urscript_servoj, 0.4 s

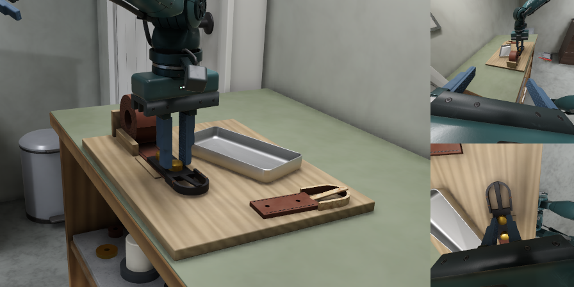R joints -56 132 47 104 -72 70 -54, 457 -265 44, 0 -1 -100, -99 -14 0, 20. L joints 19 40 17 144 -88 80 -27, 352 161 217, 49 -80 -33, -85 -36 -38, 110. Torso joints 345. Base. Camera 197 -920 329, 41 84 -35, 90 -43 4
servoj([-0.9853, 2.3082, 0.8245, 1.8127, -1.2551, 1.2176, -0.9344]) # right
rq_move(209) # right
servoj([0.3286, 0.7048, 0.2974, 2.5102, -1.5347, 1.3993, -0.4688]) # left
rq_move(0) # left
set_torso([0.345])
set_base([0.000, 0.000, 0.0000])

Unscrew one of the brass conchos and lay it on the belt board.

servoj([-0.9766, 2.3154, 0.8117, 1.8159, -1.2537, 1.2099, -1.8465]) # right
rq_move(233) # right
servoj([0.3262, 0.7041, 0.2989, 2.5099, -1.5345, 1.3992, -0.4711]) # left
set_base([0.000, 0.000, -0.0003])
